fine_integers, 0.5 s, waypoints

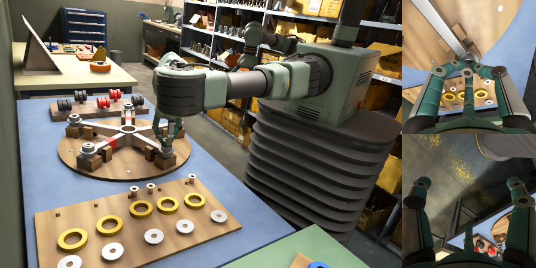R 428 -144 199, 0 0 -100, 0 100 0, 142, tips 0 -82 147, 71 41 147, -71 41 147. L 348 392 106, 0 0 -100, -7 -100 0, 10, tips 0 10 145, 12 -7 146, -12 -7 146. Base. Camera -241 957 523, 57 -71 -42, -74 -66 12
42840,-14433,19915,2,-31391,12,14210,0,-8181,14669,7068,4080,14675,-7069,4079,14675,34798,39247,10569,31372,-1041,32,966,0,995,14532,1211,-715,14604,-1249,-732,14601,0,0,0

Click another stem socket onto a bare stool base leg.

42830,-14431,19932,3,-31401,14,14210,0,-8180,14669,7067,4080,14675,-7068,4079,14675,34746,39306,10730,31363,-1045,45,0,0,1106,14536,1320,-723,14611,-1355,-739,14607,4,1,1
